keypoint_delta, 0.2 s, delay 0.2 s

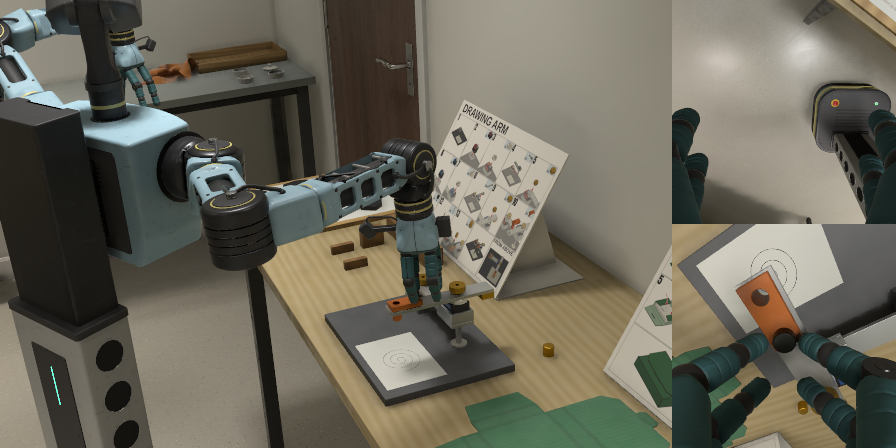R 93 687 1275, 9 100 -1, 16 0 99, 20, tips 19 -18 131, 19 18 131, -19 18 131, -19 -18 131. L -526 540 2043, 0 100 0, 77 0 -64, 112, tips 19 66 131, 19 -66 131, -19 -66 131, -19 66 131. Base. Camera 830, -3 40 91, 100 8 0

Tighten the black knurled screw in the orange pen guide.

R500501502511500506488500506t500500500i500500500m500500500r500500500 L500500500500500500500500500 B500500500
